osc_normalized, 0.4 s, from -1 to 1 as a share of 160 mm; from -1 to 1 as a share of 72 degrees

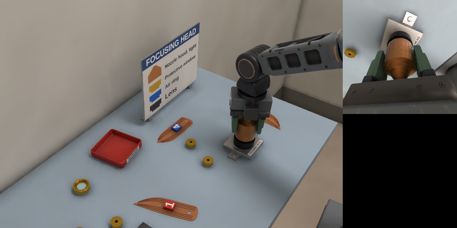R 423 -103 73, 0 0 -100, -88 -47 0, 51. Camera 171 650 753, 41 -65 -64, -84 -54 0

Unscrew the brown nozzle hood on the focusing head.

[-0.003, -0.006, -0.005, -0.007, 0.001, 0.396, 0.12]
